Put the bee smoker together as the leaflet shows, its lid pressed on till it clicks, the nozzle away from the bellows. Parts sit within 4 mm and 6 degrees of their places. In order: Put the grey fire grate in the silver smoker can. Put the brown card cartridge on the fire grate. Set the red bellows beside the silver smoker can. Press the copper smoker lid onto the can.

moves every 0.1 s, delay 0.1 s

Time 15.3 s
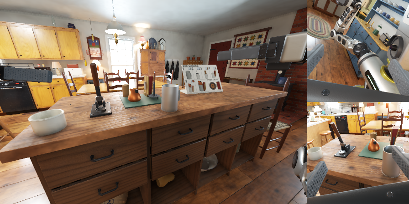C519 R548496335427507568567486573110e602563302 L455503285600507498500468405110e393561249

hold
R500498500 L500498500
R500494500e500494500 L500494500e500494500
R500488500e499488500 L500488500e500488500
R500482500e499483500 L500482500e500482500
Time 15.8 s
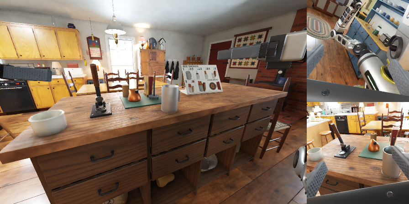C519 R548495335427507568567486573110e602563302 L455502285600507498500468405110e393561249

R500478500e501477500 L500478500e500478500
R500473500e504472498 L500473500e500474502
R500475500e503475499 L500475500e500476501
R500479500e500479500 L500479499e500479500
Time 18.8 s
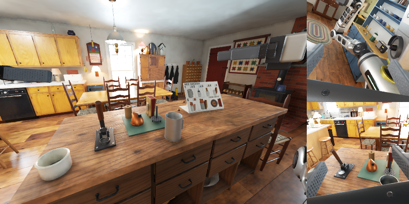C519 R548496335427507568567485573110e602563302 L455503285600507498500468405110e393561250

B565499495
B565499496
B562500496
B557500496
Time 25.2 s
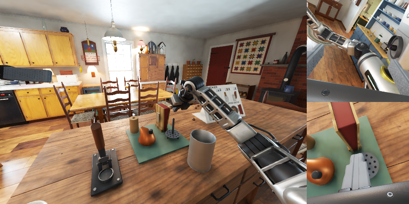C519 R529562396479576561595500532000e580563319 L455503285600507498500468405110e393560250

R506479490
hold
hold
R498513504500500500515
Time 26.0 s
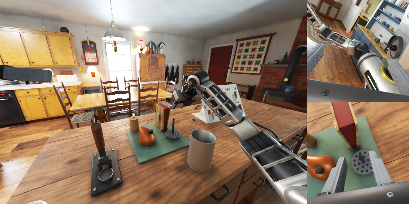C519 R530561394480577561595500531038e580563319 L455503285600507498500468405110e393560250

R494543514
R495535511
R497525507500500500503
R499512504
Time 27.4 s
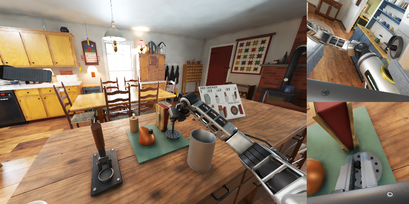C519 R528583401480577561595500530011e579571316 L455503285600507498500468405110e393560249

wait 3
R501487498
R502473495
R505459490
R508454485
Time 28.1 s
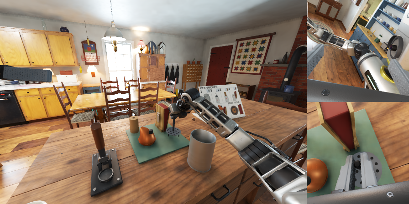C519 R528575399481577561595500530011e579569317 L455503285600507498500468405110e393560249

R510451482e503484504
R510451481e500484505
R511453479
R512455476
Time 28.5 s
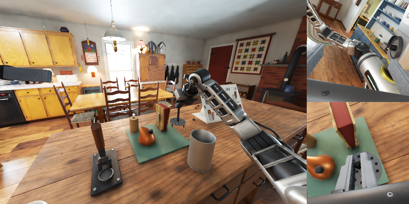C519 R533555392481577561595500530011e580562319 L455503285600507498500468405110e393560249

R516462470e518477495
R519471465e533473485
R522485459e543477474
R524497455e547485464
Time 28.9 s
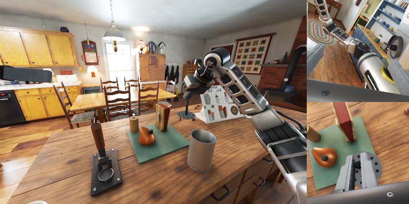C519 R540540378481576562595500530011e588552317 L455503285600507498500468405110e393561249

R524505456
R522507459
R516510469
R509513479
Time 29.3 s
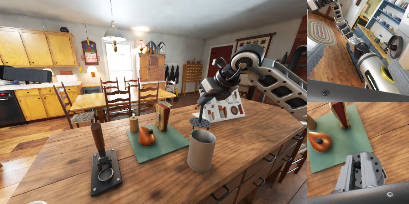C519 R550542360481576562595500530011e608544299 L455503285600507498500468405110e393561249

R504511490
R502505497
hold
R500500500
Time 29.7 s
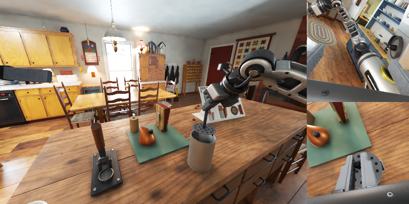C519 R552545356480577561595500531011e615534285 L455503285600507498500468405110e393561249

hold
R500506498
R500515497
R500521497
R500525498
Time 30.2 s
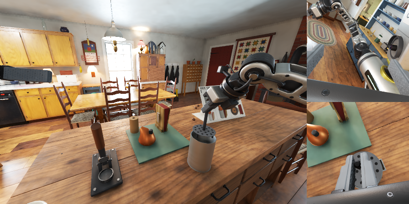C519 R551548356481577561595500530011e616532282 L455503285600507498500468405110e393561249

R500531499
R500537500
R501541500
R501543500
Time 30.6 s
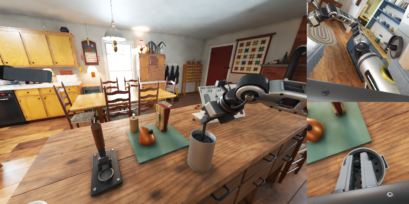C519 R551562355480577561595500530011e618528276 L455503285600507498500468405110e393560249

R500540500
R500535500
R500527499
R500519499
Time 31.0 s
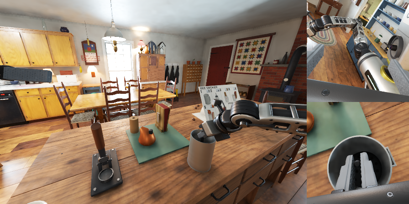C519 R551579355480577561595500530011e617527276 L455503285600507498500468405110e393560249

R500510500
R500503500
hold
hold
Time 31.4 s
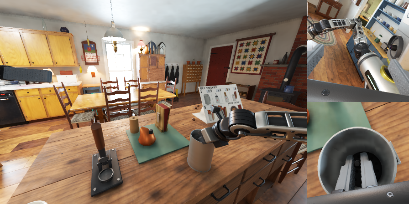C519 R551584355480577561595500531011e617528277 L455503285600507498500468405110e393561250

R500501500499501500510
R500501500499500500508
R500500500500500500500
hold
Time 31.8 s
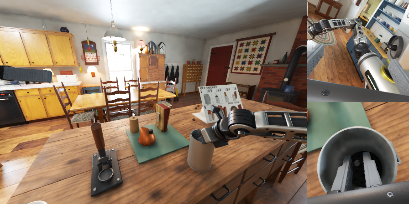C519 R551584355480577561595500530019e617528277 L455503285600507498500468405110e393561249

R500500500
hold
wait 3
Re498492500
Re497487500
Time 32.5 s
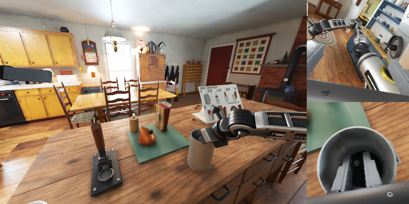C519 R551584355481577561595500530019e617528277 L455503285600507498500468405110e393560249

Re496484500
Re496484500
Re496487500
hold
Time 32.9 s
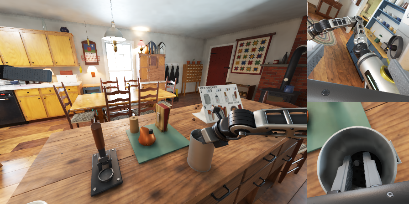C519 R551584355481577561595500530019e615522278 L455503285600507498500468405110e393560250

hold
hold
hold
Re505512499
Re507520499
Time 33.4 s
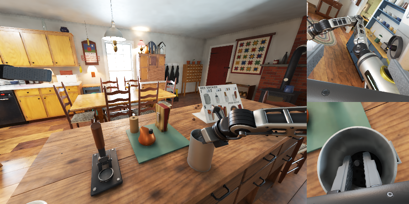C519 R551584355481577561595500530019e615520278 L455502285600507498500468405110e393560250

Re506519499
Re505518499
Re504515499
Re503514500
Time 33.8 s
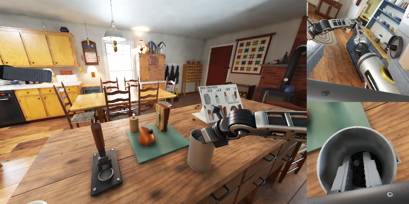C519 R552584355481577561595500530019e617528277 L455503285600507498500468405110e393560249

Re503516500
Re503513499
Re502513500
Re501511500
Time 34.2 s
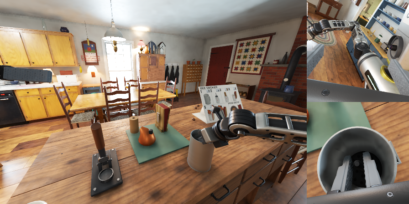C519 R551584355480577561595500530019e618534277 L455503285600507498500468405110e393560249

Re501510500
Re502513500
Re501511500
Re501509500
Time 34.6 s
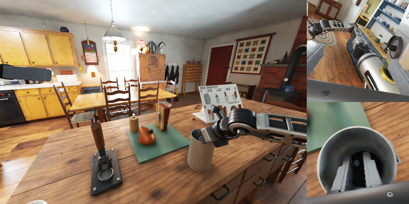C519 R552584355481577561595500530019e619539277 L455502285600507498500468405110e393560250

hold
hold
hold
hold
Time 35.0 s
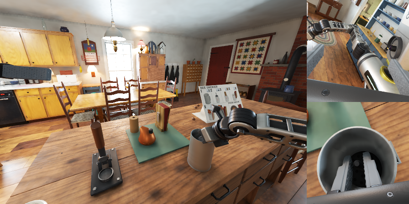C519 R552583355481577561595500530019e619541277 L455502285600507498500468405110e393560250

R501487498
R501472495500500500503
R499462495
R494462499500499500509
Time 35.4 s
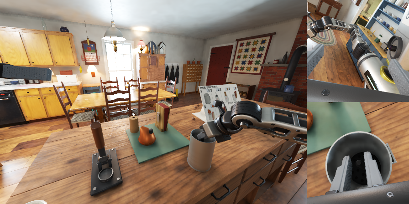C519 R552576354481577561595500530022e619541276 L455502285600507498500468405110e393560250

R479476512501498501500
R465492525502496501511
R457502531502496500500
R456504532502496501510e472501546
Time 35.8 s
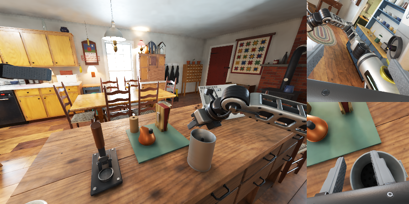C519 R541567360477576561594500534042e615541287 L455502285600507498500468405110e393560250

R456505532503496501500e471499541 Le500500499
R457505532503496501510e469499538
R456505532503496501500e467501535
R456506532502495501510
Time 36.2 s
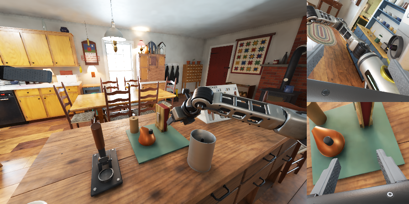C519 R522570374473574562592500540062e602542306 L455503285600507498500468405110e393561249

R456505532503495501500
R457505532503496501506
R457506532503496501500
R456506532503496501500
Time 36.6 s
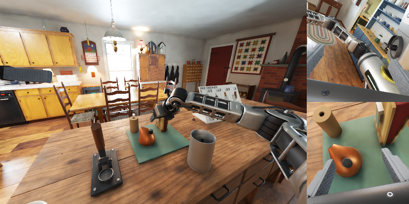C519 R503572388468571562589500546078e586544319 L455503285600507498500468405110e393561249

R457505532503496501500e456501519
R457505532502496501500e456499515
R457505532502495501500
R458505531503495501503
